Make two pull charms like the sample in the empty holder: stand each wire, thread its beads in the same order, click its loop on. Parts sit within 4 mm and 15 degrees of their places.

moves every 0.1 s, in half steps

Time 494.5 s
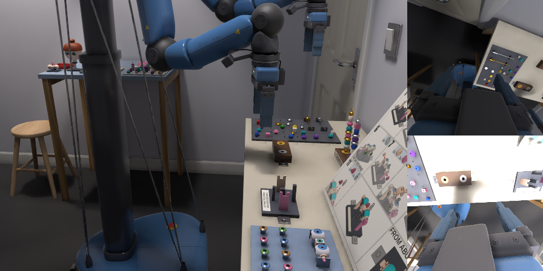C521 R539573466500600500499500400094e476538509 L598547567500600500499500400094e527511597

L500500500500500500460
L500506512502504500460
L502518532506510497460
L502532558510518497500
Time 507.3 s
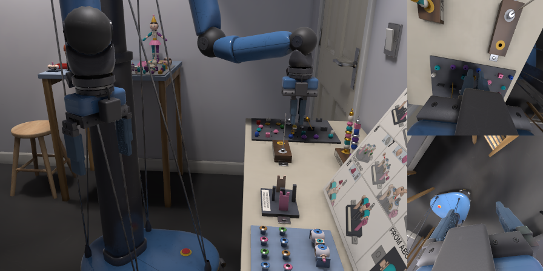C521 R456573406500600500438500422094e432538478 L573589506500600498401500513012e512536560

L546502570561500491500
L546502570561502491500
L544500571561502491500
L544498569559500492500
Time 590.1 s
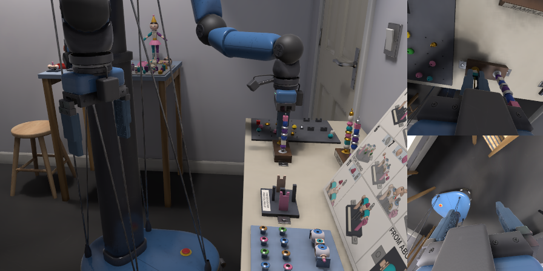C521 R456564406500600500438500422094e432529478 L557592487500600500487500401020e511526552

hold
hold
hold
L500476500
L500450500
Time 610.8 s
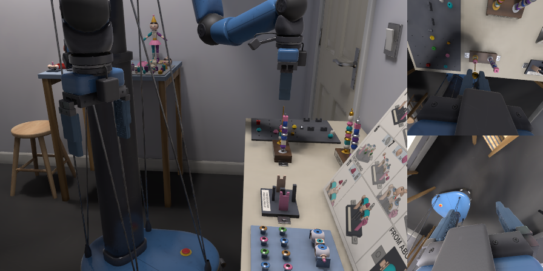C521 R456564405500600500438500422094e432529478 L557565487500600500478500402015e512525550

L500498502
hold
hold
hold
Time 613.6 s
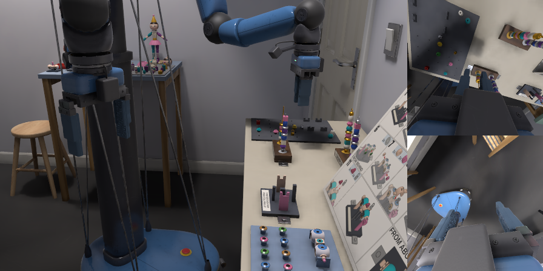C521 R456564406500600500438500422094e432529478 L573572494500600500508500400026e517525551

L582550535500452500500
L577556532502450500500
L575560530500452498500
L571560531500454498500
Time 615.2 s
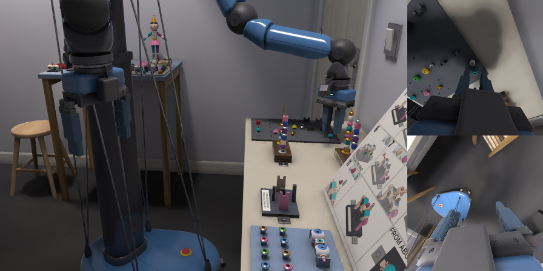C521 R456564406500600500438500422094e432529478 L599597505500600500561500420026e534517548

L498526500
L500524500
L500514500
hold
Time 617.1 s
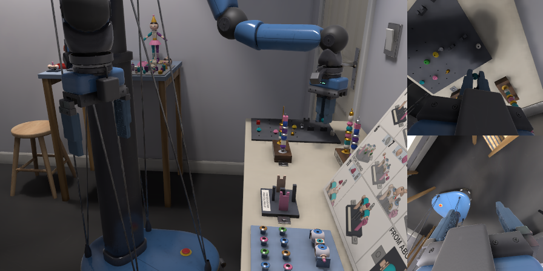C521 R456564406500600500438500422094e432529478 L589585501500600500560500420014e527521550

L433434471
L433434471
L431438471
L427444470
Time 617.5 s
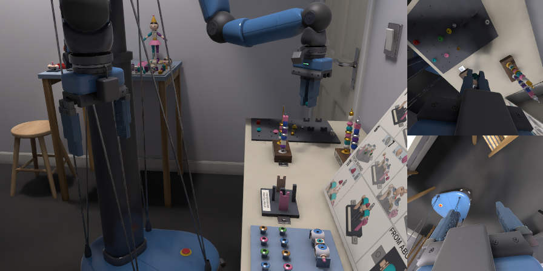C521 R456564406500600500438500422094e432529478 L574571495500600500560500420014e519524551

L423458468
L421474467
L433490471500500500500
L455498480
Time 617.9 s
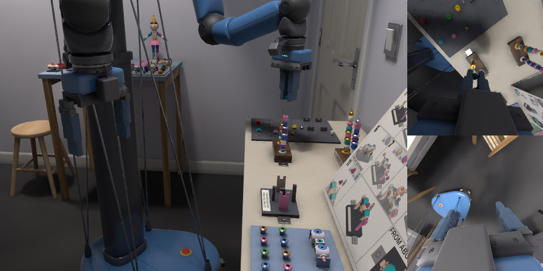C521 R456564406500600500438500422094e432529478 L559566488501600500560500420014e513525551

L477502491
hold
hold
hold
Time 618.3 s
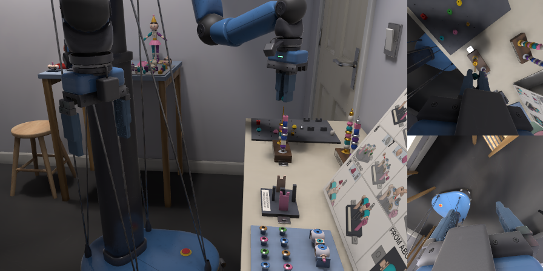C521 R456564406500600500438500422094e432529478 L557567488500600500561500420014e512526551

L500510500
L500520498
L498522498
L500522500
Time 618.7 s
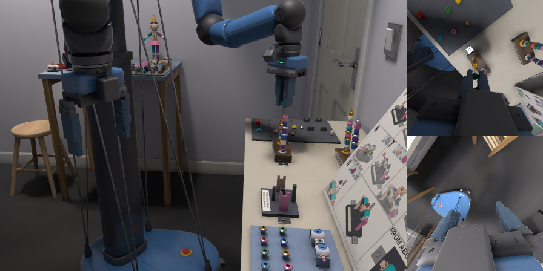C521 R456564406500600500438500422094e432529478 L557571487500600500560500420014e511526551

L500534502
L500548500
L500548500
L500538500500500500511
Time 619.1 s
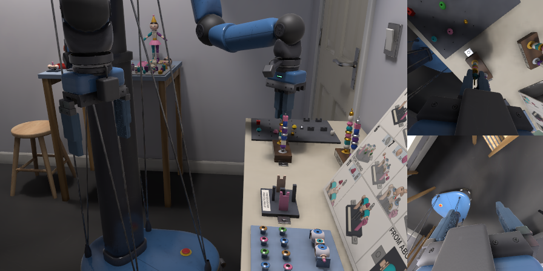C521 R456564406500600500438500422094e432529478 L557579487500600500560500420014e511526552

L500522500
hold
hold
hold
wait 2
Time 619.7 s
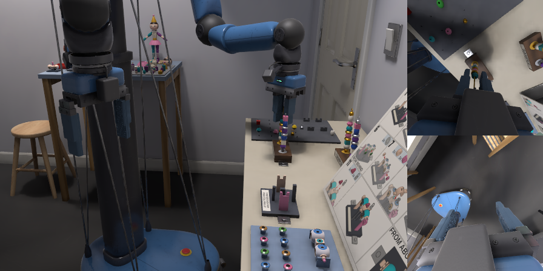C521 R456564406500600500438500422094e432529478 L557582487500600500561500420025e511526552

hold
L500478500
L500456502
L501440506
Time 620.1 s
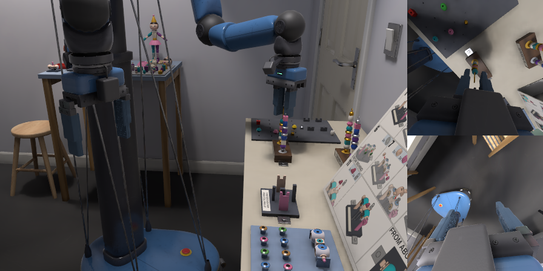C521 R456564406500600500438500422094e432529478 L557576488500600500561500420025e511526552

L500436514500504500500
L502456528500510500500
L502484544500514500500
L505516562500522500500
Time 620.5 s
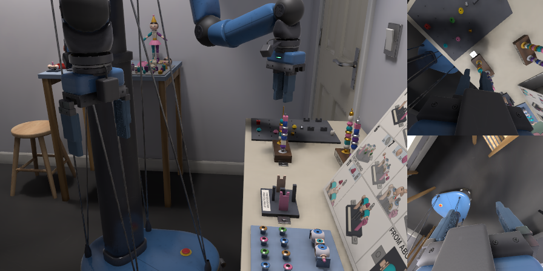C521 R456564406500600500438500422094e432529478 L558568493500600500555499417025e510527555

L506540574500530500500
L506558572502532500500
L505570564502532500500
L504578556500530500500
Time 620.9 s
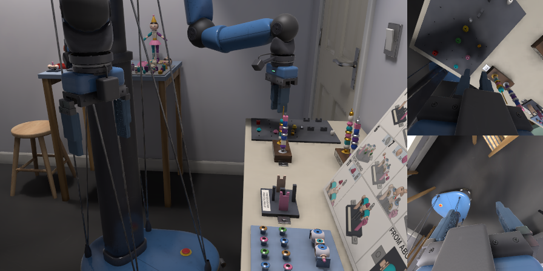C521 R456564406500600500438500422094e432529478 L559582510500600500531500405025e504529565

L502576546500528500500
L502562530500520500500
L502546516500510500500
L501524508
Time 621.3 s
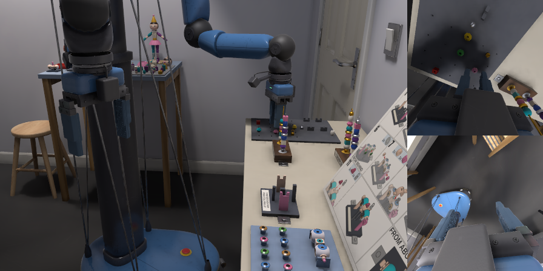C521 R456564406500600500438500422094e432529478 L560595516499600500519500402025e501530569

L498506502
hold
hold
L500510500
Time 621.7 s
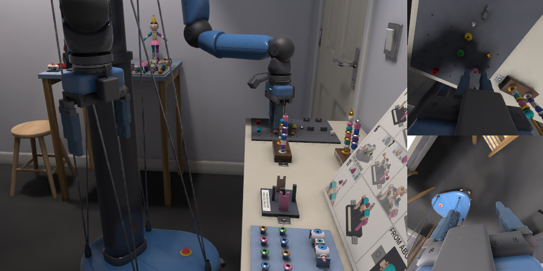C521 R456564406500600500438500422094e432529478 L559595516500600500519500402025e500530569

L502520500
L502522500
L500518500
L500512500
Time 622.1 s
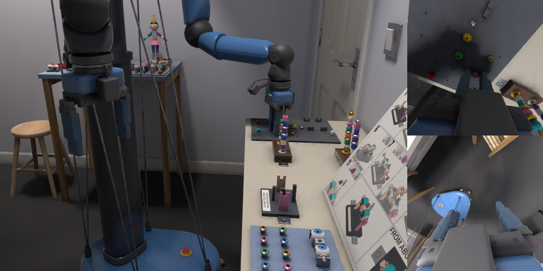C521 R456564406500600500438500422094e432529478 L560600516500600500519500402025e501530569

hold
hold
L500500500500500498475
hold
hold
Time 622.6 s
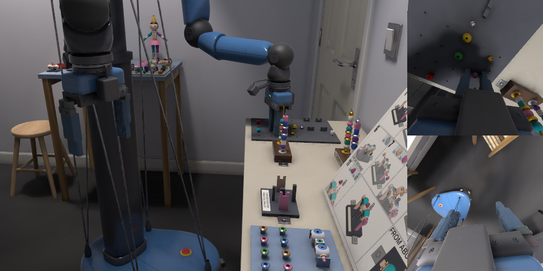C521 R456564406500600500438500422094e432529478 L560600516501600500519500402025e501530569

hold
hold
hold
hold
hold
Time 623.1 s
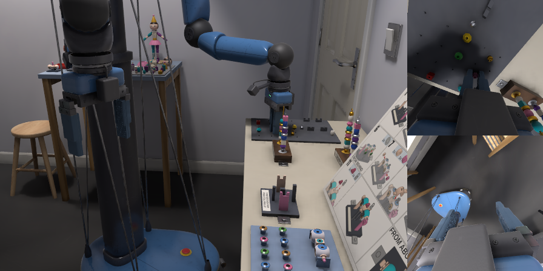C521 R456564406500600500438500422094e432529478 L560600516501600500519500402014e501530569

L500480498
L499458494
L497442480
L497434466500498502500
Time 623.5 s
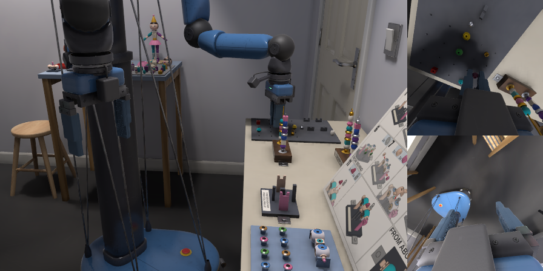C521 R456564406500600500438500422094e432529478 L560594515501600500519500402014e501530569

L498428454500496502500
L497424448500496500500
L495422446500496500500
L495426446500496502500
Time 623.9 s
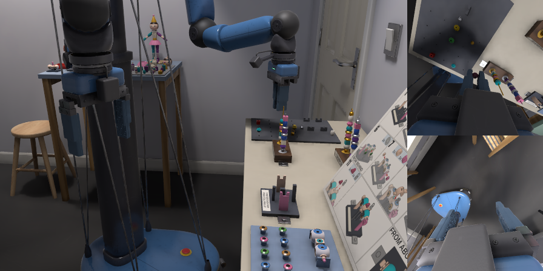C521 R456564406500600500438500422094e432529478 L559578505501600500522500402014e506529562

L496440442500496502500
L496456440500496500500
L497478446500496500500
L496494456
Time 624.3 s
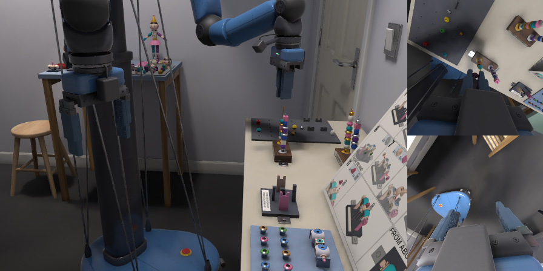C521 R456564406500600500438500422094e432529478 L558566491500600500525500403014e511526553

L499500476
L499500492
hold
hold
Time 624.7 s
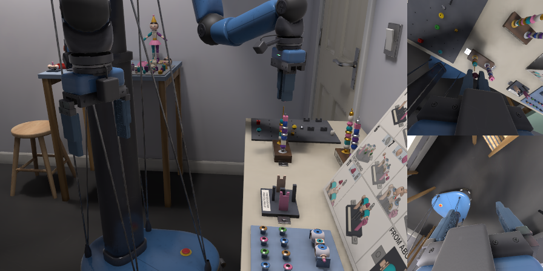C521 R456564406500600500438500422094e432529478 L557566487500600500526500403014e512525551

hold
hold
L500510500
L500520502
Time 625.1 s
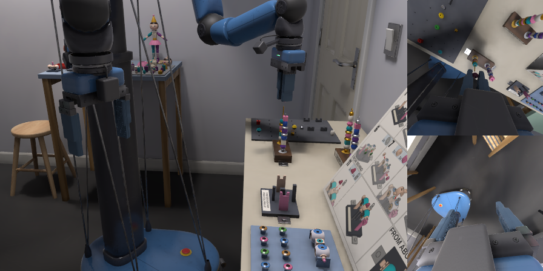C521 R456564406500600500438500422094e432529478 L557567487500600500526500403014e512526551

L500522502
L500520502
L500526500
L500534500
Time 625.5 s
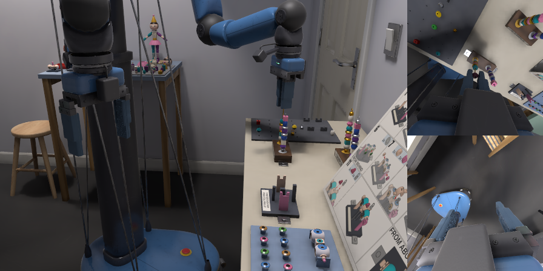C521 R456564406500600500438500422094e432529478 L557572488500600500526500403014e511526552

L500532500
L500526500500500500510
L498516500
hold
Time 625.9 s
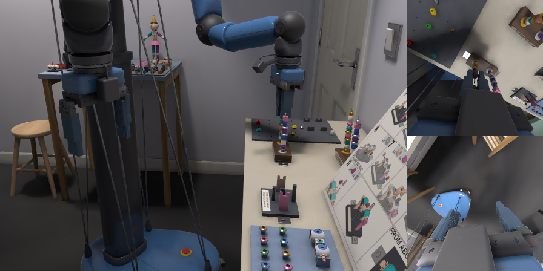C521 R456564406500600500438500422094e432529478 L557578487500600500526500403014e511526552

hold
hold
hold
L502478502
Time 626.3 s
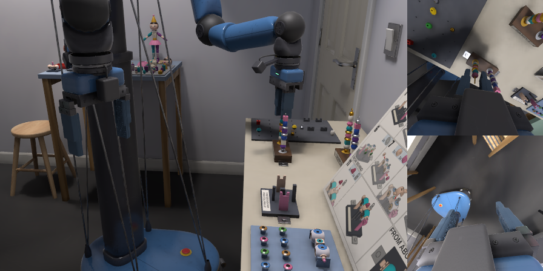C521 R456564406500600500438500422094e432529478 L557578488500600500526500403024e511526552

L504456501
L511450505500502500497
L522456513500506500500
L543476522500510500500
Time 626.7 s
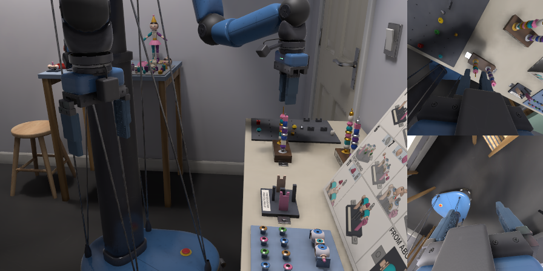C521 R456564406500600500438500422094e432529478 L560569489500600500523500403024e512526551

L563502532500514500500
L574522538500516500500
L578534542500518500500
L578542542500520498500
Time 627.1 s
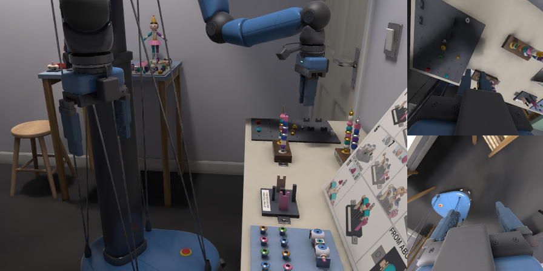C521 R456564406500600500438500422094e432529478 L578573498499600500510500400021e518524552

L576550542500520498500
L574554540500520498500
L572554538502520498500
L569552535502518498500
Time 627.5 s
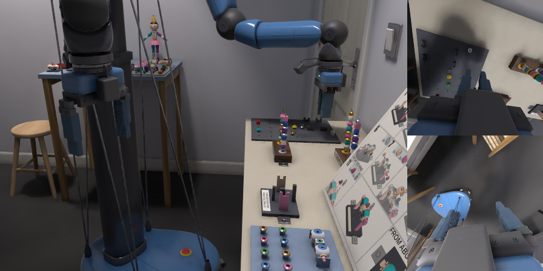C521 R456564406500600500438500422094e432529478 L594585507500600500494500400021e527522552

L563552534500516500500
L544546524500512500500
L522538513500506498500
L509520505500502498500
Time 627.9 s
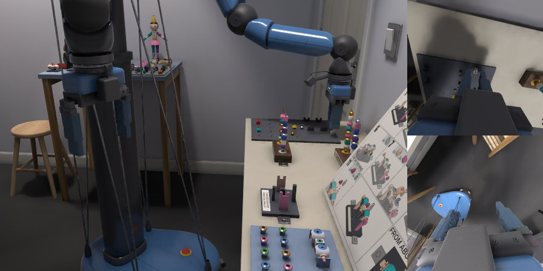C521 R456564406500600500438500422094e432529478 L602595511500600500487500401021e535518551

L502504500
hold
hold
L498512500
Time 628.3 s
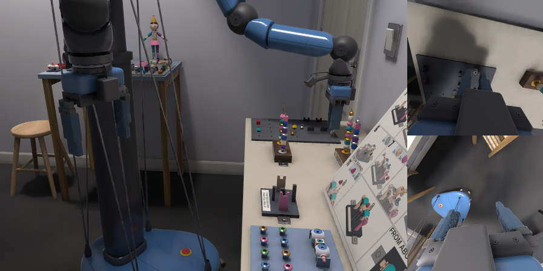C521 R456564406500600500438500422094e432529478 L602595511500600500487500401021e535518550

L498524500
L500526498
L500522498
L498514500
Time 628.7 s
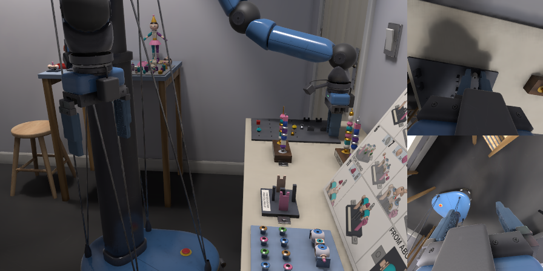C521 R456564406500600500438500422094e432529478 L602600511500600500487500401021e537516549

hold
hold
L500500500500500500479
L500500500
hold
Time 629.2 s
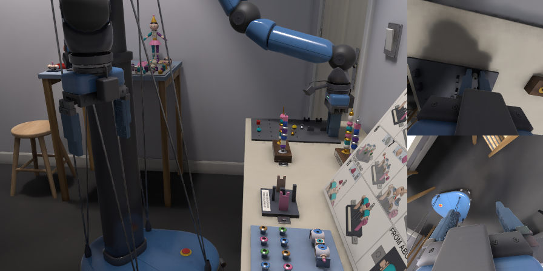C521 R456564406500600500438500422094e432529478 L602601511500600500487500401011e537516549

hold
hold
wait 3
L498478498
L494458497
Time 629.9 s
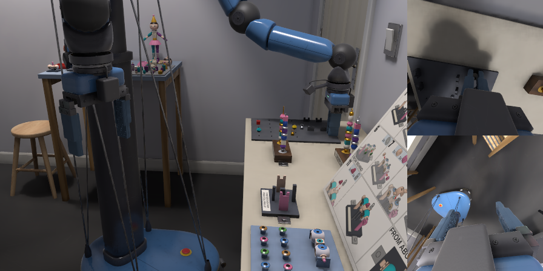C521 R456564406500600500438500422094e432529478 L602599511500600500487500401011e536517550

L474448487
L454446476
L439440470
L431436465
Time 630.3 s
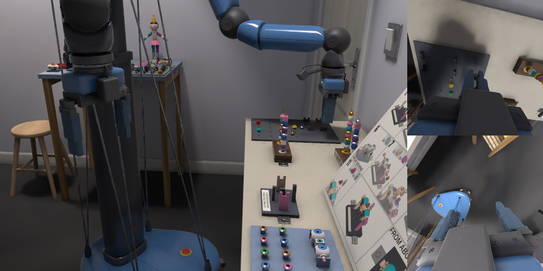C521 R456564406500600500438500422094e432529478 L593587506501600500487500401011e527521552

L428434464
L428436462
L426440460
L422446460
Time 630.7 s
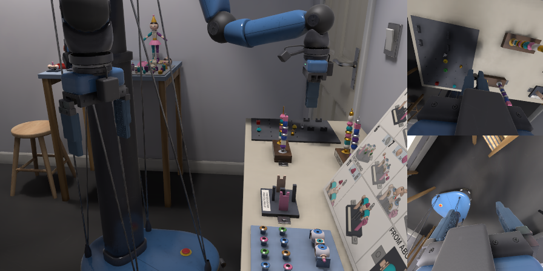C521 R456564406500600500438500422094e432529478 L577573498501600500487500401011e519524552

L418460459
L417476457
L432488463
L450498475
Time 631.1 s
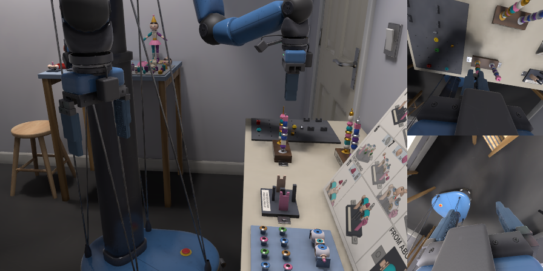C521 R456564406500600500438500422094e432529478 L561566489501600500487501401011e513525551

L474502487
hold
L500500500498502500500
hold
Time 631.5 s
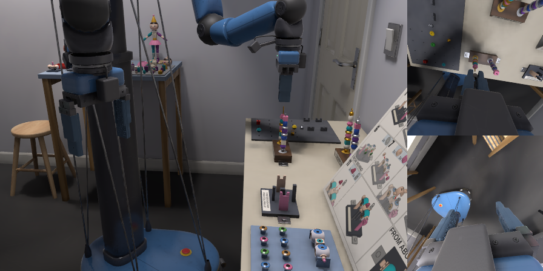C521 R456564406500600500438500422094e432529478 L557567487500600500486500401011e512526551

L500500500500500500500
L500500500
L500508500
L500518502
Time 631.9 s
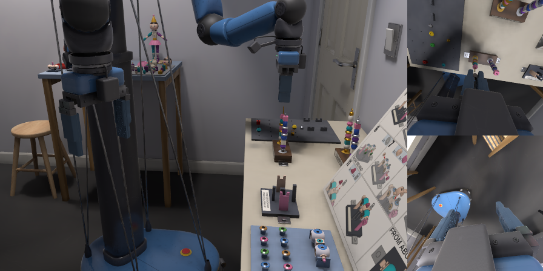C521 R456564406500600500438500422094e432529478 L557568487500600500486500401011e512526551

L500520502
L500520500
L500526500
L500530500500500500511
